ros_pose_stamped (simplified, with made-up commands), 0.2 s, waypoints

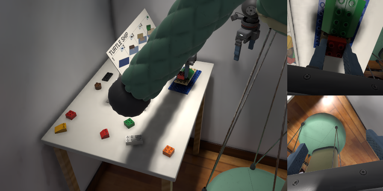R 320 -225 852, 0 0 -100, -1 -100 0, 110. L 490 -10 770, 0 1 -100, -96 -29 0, 30. Base. Camera -154 839 1548, 56 -52 -65, -71 -70 -5
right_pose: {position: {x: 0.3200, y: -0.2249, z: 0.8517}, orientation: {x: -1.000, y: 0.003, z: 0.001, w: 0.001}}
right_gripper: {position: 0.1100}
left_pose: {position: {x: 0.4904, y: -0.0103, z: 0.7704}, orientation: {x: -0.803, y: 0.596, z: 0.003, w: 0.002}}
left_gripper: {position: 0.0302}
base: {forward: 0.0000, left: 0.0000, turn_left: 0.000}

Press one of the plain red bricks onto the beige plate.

right_pose: {position: {x: 0.3202, y: -0.2246, z: 0.8517}, orientation: {x: -1.000, y: 0.003, z: 0.001, w: 0.001}}
left_pose: {position: {x: 0.4898, y: -0.0101, z: 0.7561}, orientation: {x: -0.803, y: 0.596, z: 0.002, w: 0.002}}
left_gripper: {position: 0.0007}
base: {forward: 0.0002, left: 0.0004, turn_left: -0.001}
